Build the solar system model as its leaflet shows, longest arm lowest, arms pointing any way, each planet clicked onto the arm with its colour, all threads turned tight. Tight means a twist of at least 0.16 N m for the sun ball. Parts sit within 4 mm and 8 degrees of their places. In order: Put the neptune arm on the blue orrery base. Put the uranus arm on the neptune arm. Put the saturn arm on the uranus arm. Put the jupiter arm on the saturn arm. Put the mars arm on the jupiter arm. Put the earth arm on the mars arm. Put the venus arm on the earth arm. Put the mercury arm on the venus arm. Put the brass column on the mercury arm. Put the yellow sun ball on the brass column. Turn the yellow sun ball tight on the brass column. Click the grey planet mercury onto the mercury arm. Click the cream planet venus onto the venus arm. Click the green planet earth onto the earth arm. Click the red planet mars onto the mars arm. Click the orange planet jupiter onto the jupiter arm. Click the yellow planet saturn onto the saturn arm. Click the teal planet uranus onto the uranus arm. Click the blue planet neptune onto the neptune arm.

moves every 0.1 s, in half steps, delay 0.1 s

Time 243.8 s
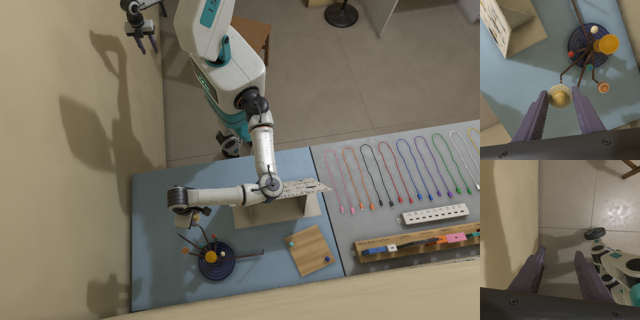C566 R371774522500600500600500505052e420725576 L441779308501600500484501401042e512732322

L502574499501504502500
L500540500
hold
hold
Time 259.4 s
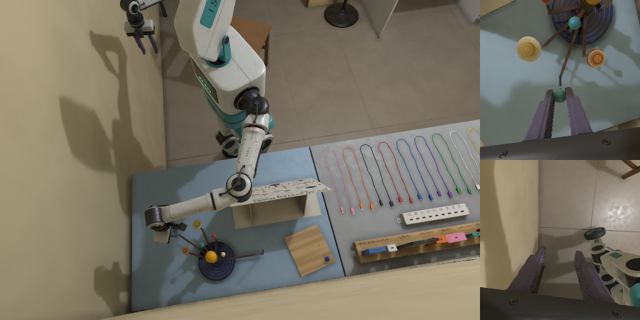C566 R371773522500600500600500505052e420725576 L418798299500600500491500400021e489730323

hold
hold
L491520501
L485538502
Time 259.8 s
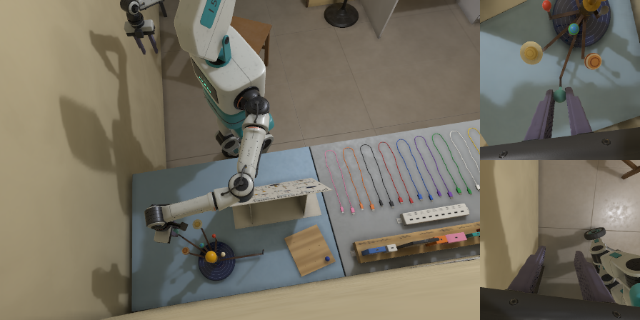C566 R371773522500600500600500505052e420725576 L418796299500600500491500400021e488731323

L488540500
L494532499
L497524499
L498520501
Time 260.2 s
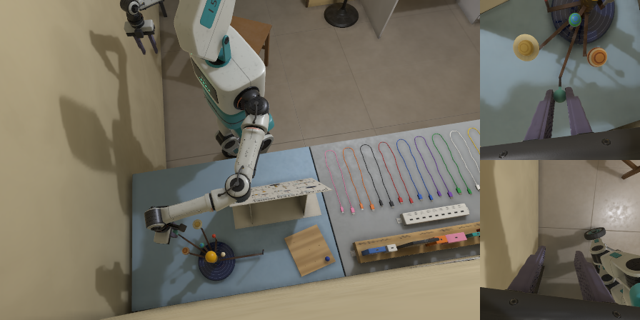C566 R371773522500600500600500505052e420725576 L416804299501600500491500400021e486734324

L497516502497500499500
L495516503497500495500
L493516504496500493500
L493516504496500493500
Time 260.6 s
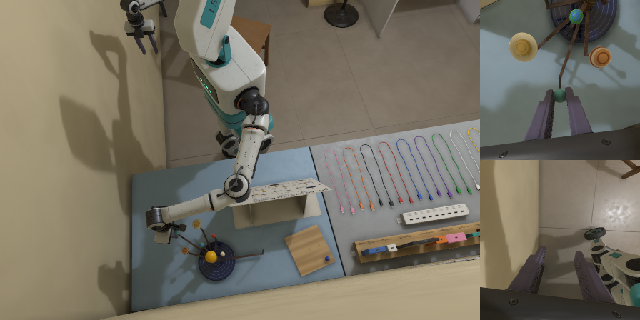C566 R371773522500600500600500505052e420725576 L415808300503600498491499400021e484735325

hold
hold
L500504500
hold
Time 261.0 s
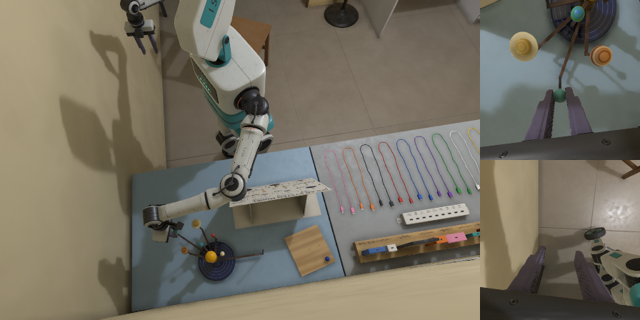C566 R371774522500600500600500505052e420725576 L415809300505600497491497400021e482735325

L500506500
L497514502498500497500e488498503
L495524503497500495500
L498526504
L498526504501500497500
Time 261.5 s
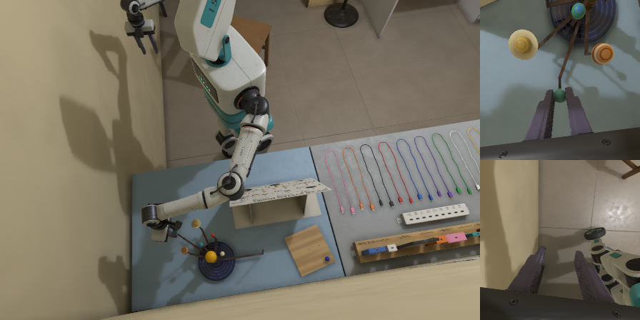C566 R371774523500600500600500505052e420725576 L414811300507600495491495400021e480735326

hold
hold
hold
hold
L508502497502500503500
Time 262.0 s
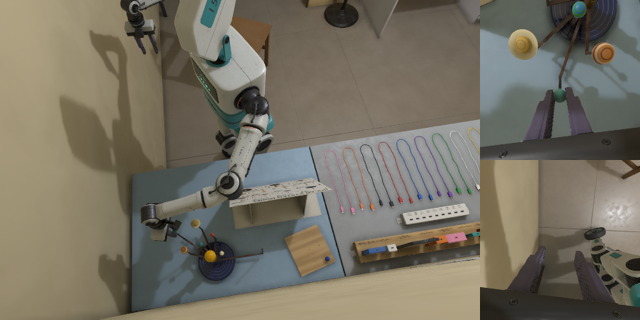C566 R371774523500600500600500505052e420725576 L413811301508600495491495400021e479735326

L511486495504500507500
L513480494509500511500
L512478492509500511500
L508478495
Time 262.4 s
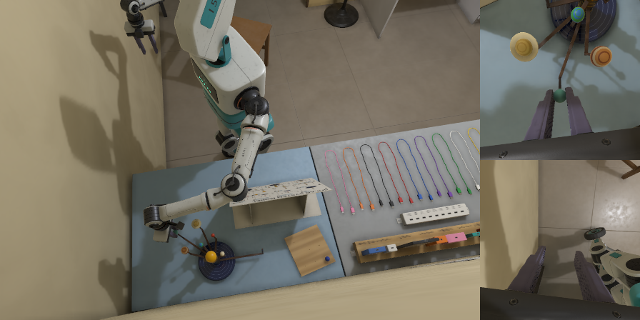C566 R371774522500600500600500505052e420725576 L415808299502600499491499400021e486734324

L503482498501500502500
L500490500
hold
L500500500
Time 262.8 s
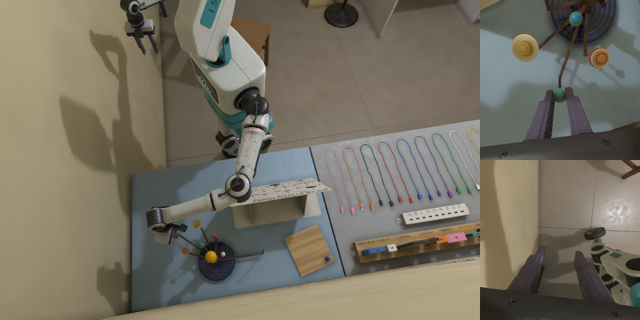C566 R371773522500600500600500505052e420725576 L416805299500600500491500400021e487733324

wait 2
L500506500
L498512501
L497516502498500497500
L495516503496500493500
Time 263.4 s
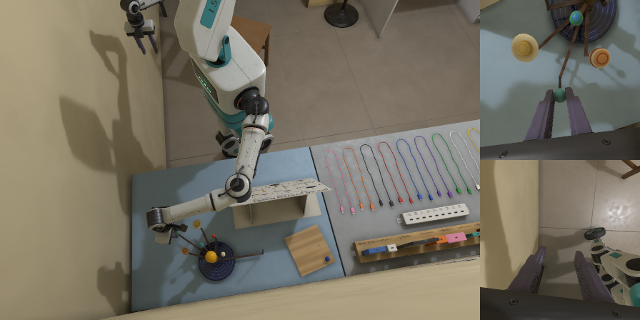C566 R371773522500600500600500505052e420725576 L416806299500600500491500400021e486734324

L493516504496500493500
L493516504496500493500
L495510503
L498506501
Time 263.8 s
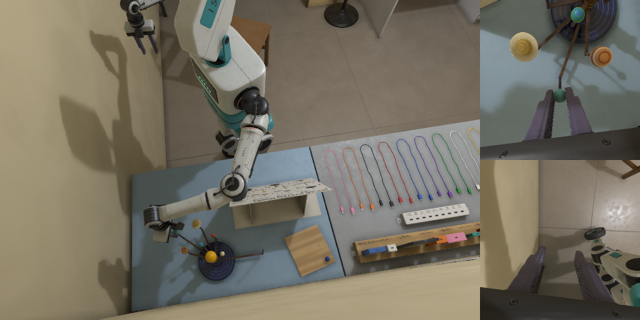C566 R371773522500600500600500505052e420725576 L415809300506600496491497400021e482734325

hold
hold
L507492496504500507500
L512480492508500512500
L510484494
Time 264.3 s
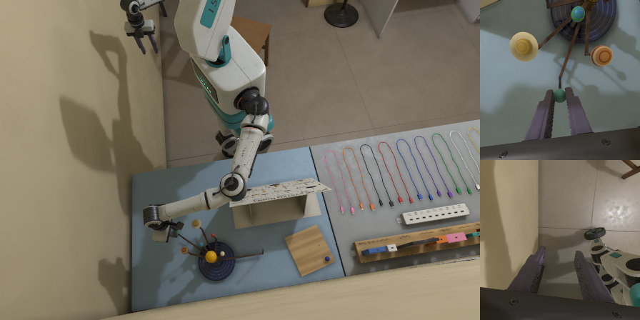C566 R371774522500600500600500505052e420725576 L415808300502600498491498400021e486734324

L503494498504500502510
L500500500502500499507
hold
hold
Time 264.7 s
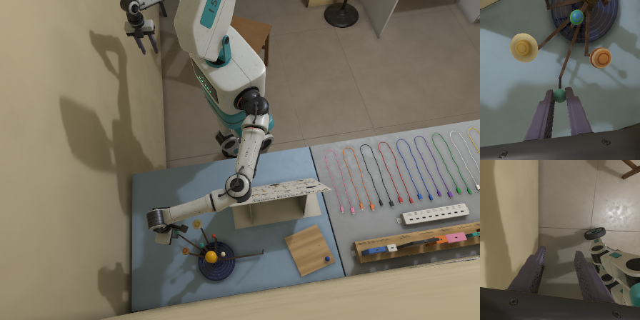C566 R371774522500600500600500505052e420725576 L416807299500600501491501400021e487734324

hold
hold
hold
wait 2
L500500500500500500472
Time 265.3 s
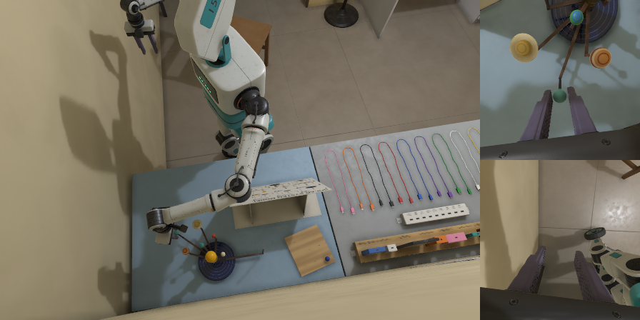C566 R371773522500600500600500505052e420725576 L416807299500600500491500400028e487734324

hold
hold
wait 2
L497506502498500497500
L493514504496500493500
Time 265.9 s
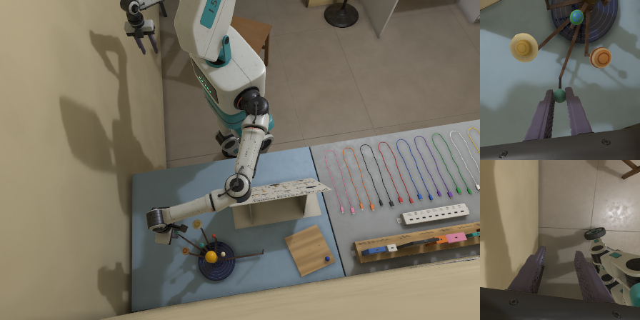C566 R371773522500600500600500505052e420725576 L416807299501600500491500400021e486734324

L493518504496500493500
L493518504496500493500
L494518502495500496500
L495520503497500495500
